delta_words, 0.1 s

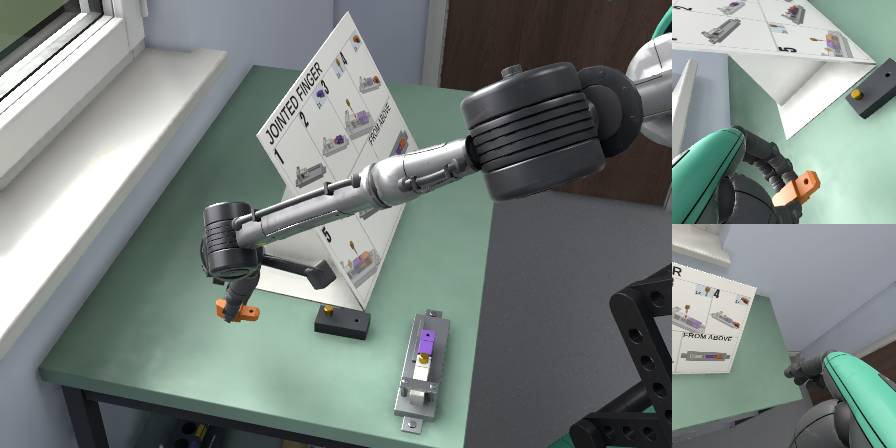R 338 379 1056, 0 100 0, -58 0 81, 96, tips 15 -12 123, 21 106 124, 4 106 125, -13 107 122, -28 104 102. L -118 696 738, -25 97 3, -14 -1 -99, 13, tips 15 -33 124, 24 -61 125, 7 -61 125, -9 -41 57, -21 -40 52. Base. Camera 779, 1 61 80, 100 -2 0

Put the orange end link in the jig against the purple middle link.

R right 0 L right 50 up 1 near 1 cw 17 tipright 1 close 12t502482494i498510497m499509496r499499499l500500500 B500500500
